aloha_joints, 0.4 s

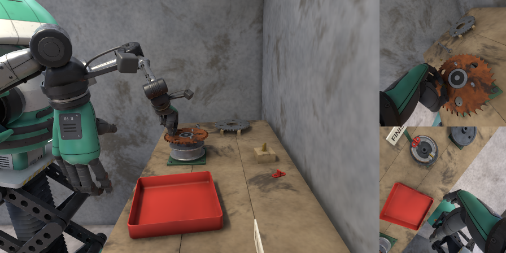R joints 89 77 -54 101 -77 110 -62, 451 -336 1046, 1 74 -67, -1 -67 -74, 96, tips 15 -12 123, 21 106 124, 4 106 125, -13 107 122, -28 104 102. L joints 119 24 -113 97 88 -106 153, 499 133 911, 1 0 -100, -9 -100 0, 2, tips 18 -34 106, 18 -58 108, 7 -45 63, -10 -43 56, -22 -42 51. Torso joints 202. Base. Camera 654 -775 1249, -10 94 -32, 99 8 -7
[2.070, 0.414, -1.972, 1.700, 1.544, -1.853, 2.671, 0.02, 0.018, -0.034, 0.106, 0.018, -0.058, 0.108, 0.007, -0.045, 0.063, -0.010, -0.043, 0.056, -0.022, -0.042, 0.051, 1.553, 1.347, -0.950, 1.756, -1.344, 1.920, -1.084, 1.00, 0.015, -0.012, 0.123, 0.021, 0.106, 0.124, 0.004, 0.106, 0.125, -0.013, 0.107, 0.122, -0.028, 0.104, 0.102, 0.202, 0.000, 0.000, 0.000]

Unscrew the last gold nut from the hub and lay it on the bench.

[2.115, 0.298, -2.087, 1.504, 1.816, -1.850, 2.907, 0.00, 0.019, -0.041, 0.102, 0.020, -0.050, 0.104, 0.007, -0.045, 0.062, -0.010, -0.043, 0.056, -0.022, -0.042, 0.051, 1.549, 1.346, -0.954, 1.754, -1.346, 1.915, -1.086, 1.00, 0.015, -0.012, 0.123, 0.021, 0.106, 0.124, 0.004, 0.106, 0.125, -0.013, 0.107, 0.122, -0.028, 0.104, 0.102, 0.203, 0.000, 0.000, 0.000]
